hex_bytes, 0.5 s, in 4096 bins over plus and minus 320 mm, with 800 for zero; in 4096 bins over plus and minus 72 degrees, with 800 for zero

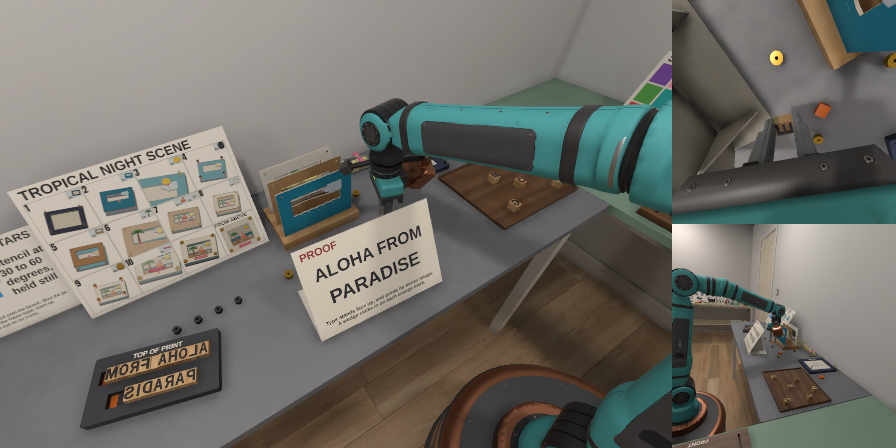R 86 544 539, 3 100 -7, -15 7 99, 24. Base. Camera 632, -4 73 68, 100 6 0

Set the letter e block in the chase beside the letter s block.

B3F6F37F58247BC73BFFD800800800
